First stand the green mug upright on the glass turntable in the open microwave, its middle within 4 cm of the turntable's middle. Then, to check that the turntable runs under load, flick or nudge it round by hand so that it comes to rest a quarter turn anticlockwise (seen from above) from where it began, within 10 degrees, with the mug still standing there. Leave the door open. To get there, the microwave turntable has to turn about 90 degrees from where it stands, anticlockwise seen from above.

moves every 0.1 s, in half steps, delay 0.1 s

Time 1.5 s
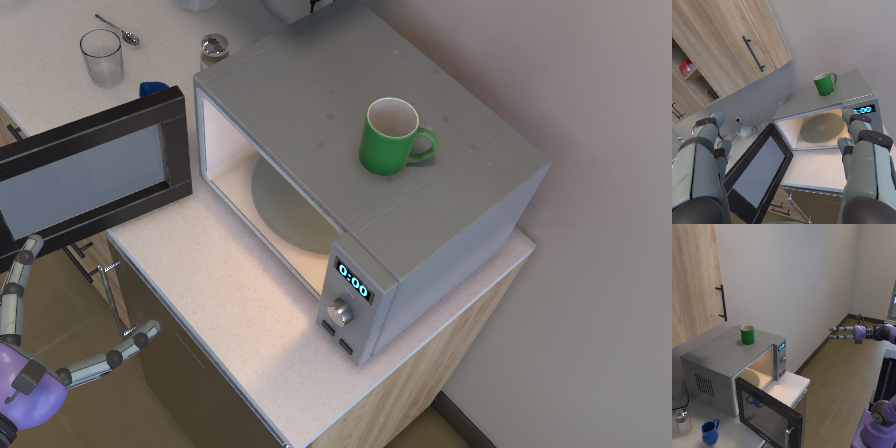C556 R457677344541507591581544460126t518426647i518574647m482574647r482426647e349669292

hold
R503502501498500501500
R514512504494502506500
R533530510485506513500e524490503
R554550516476512518500e539484502
R573568518469516522500e552478506
R589578522461522523500e568474514
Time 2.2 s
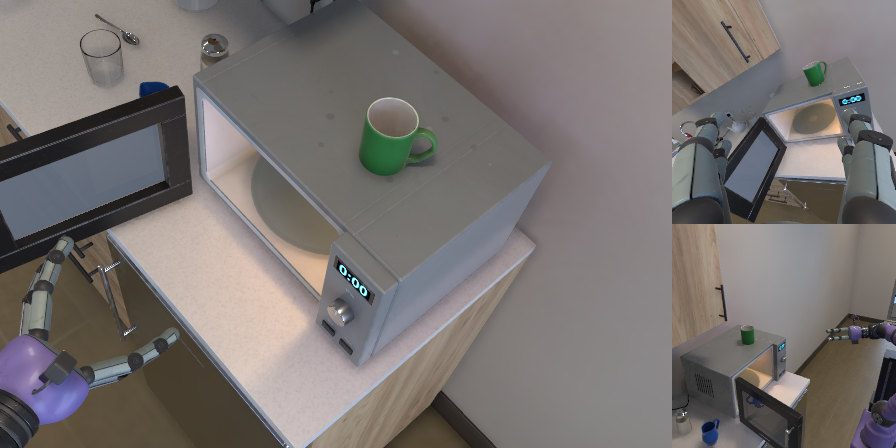C556 R464684346544520588575546452126t518426647i518574647m482574647r482426647e354667293

R604580521456526520500e578474521
R613574524456530512500e588474526
R622562532456530501500e593478533
R625544548460528488500e598484542
R624524571469522476500e598492548
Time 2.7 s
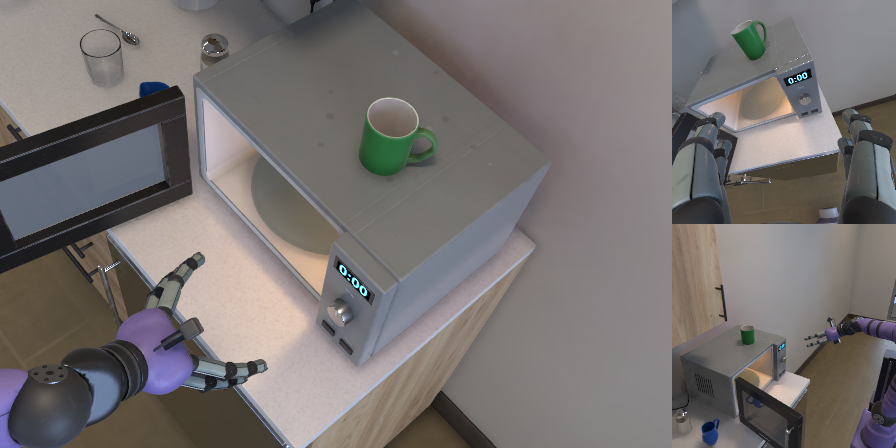C556 R493706352556557560553530421126t518426647i518574647m482574647r482426647e377660299

R614504598481514466500
R597488624492506461500
R573478642500498460500
R549476652509488461500
R525478649514482466500
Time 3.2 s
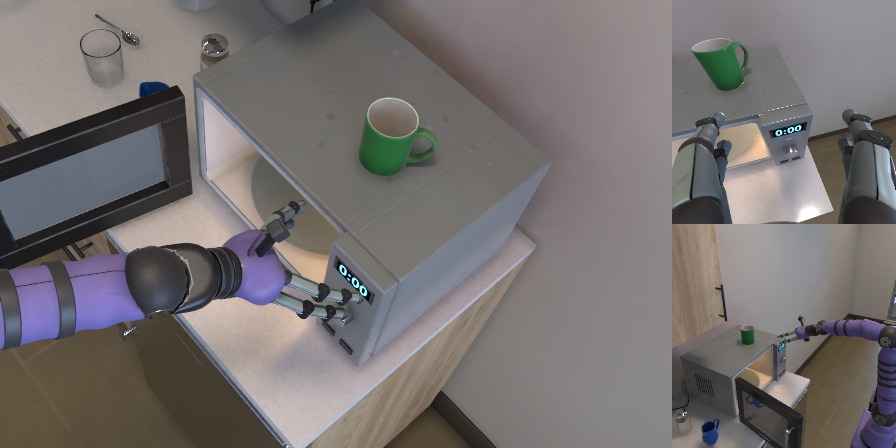C556 R523706380577546544549502413126t518426647i518574647m482574647r482426647e402660314

R508480630515482474500e548518543
R495484609515482481500e532516540
R488490581512486486500e522512529
R495494542506492494500
R496496514
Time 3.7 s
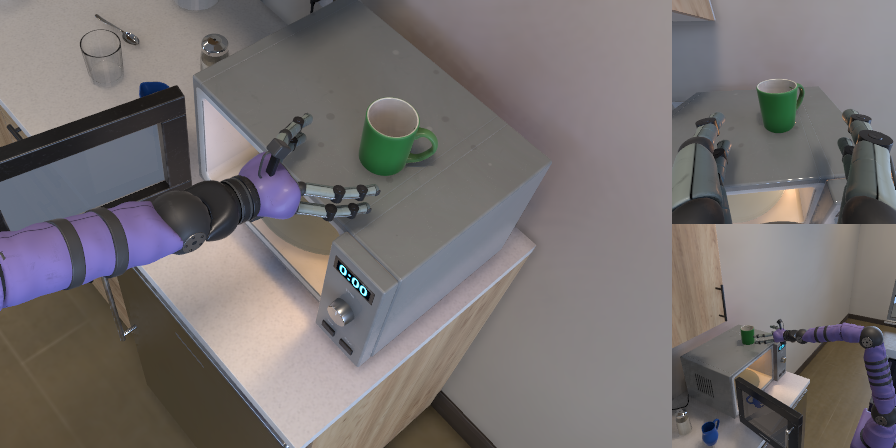C556 R525702413577522560562500421126t518426647i518574647m482574647r482426647e414665326

hold
hold
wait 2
R503500501
R514506510t500506500i500494500m500494500r500506500
R530514522t500512500i500488500m500488500r500512500
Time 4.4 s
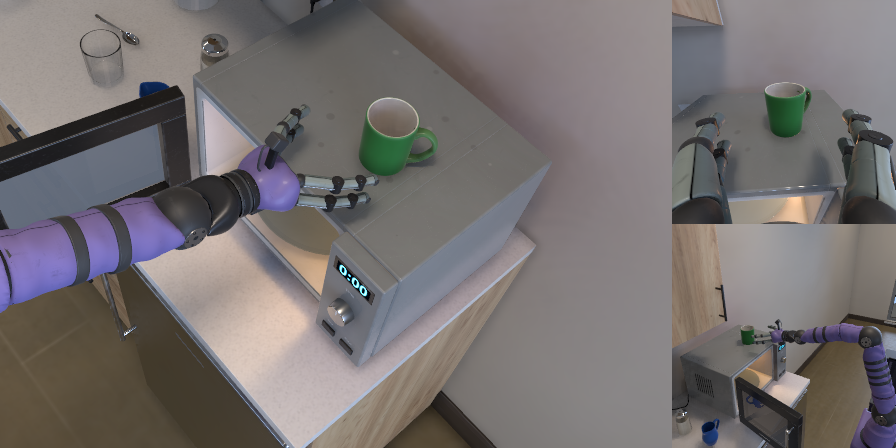C556 R525701415576521562563500423126t518426647i518574647m482574647r482426647e415665326

R548522533t500511500i500489500m500489500r500511500
R557524540t500509499i500490499m500490499r500510499
R557520540t500505500i500496500m500496500r500504500
R552516538501500497500t500500501i500499500m500499500r500501500
R545512534t500503501i500488501m500488501r500512501
